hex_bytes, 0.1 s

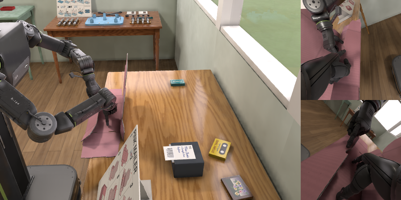R -216 777 1075, 0 100 0, -7 0 100, 61, tips 14 -10 103, 14 90 104, 5 37 62, -9 34 55, -18 33 50. L -317 747 1185, -15 99 7, -63 -15 76, 0, tips 22 -70 73, 28 -123 78, 5 -34 54, -8 -32 49, -20 -31 46. Base. Camera 1567, 0 53 85, 100 1 0

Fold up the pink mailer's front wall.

8048047FE8008008006E68007F17F580080080080080080080080080080080080081A8C07EA8107A08AFFFF800800800800800800800800800800800800800800800800800800
